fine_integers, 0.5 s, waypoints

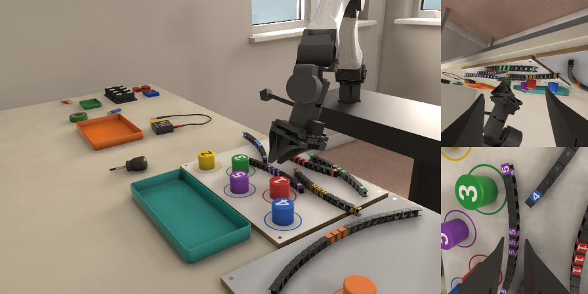R 494 -127 34, 34 -4 -94, -94 1 -34, 25. L 265 148 107, 53 -61 -59, 60 76 -25, 75. Camera 982 477 392, -46 -80 -39, -85 52 -6
49411,-12655,3448,-20248,20699,-4053,2510,26485,14824,10662,6073,21979,-6396,7500

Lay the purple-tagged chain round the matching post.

49623,-12537,3601,-20610,20343,-4135,2509,26484,14821,10663,6074,21978,-6396,7500
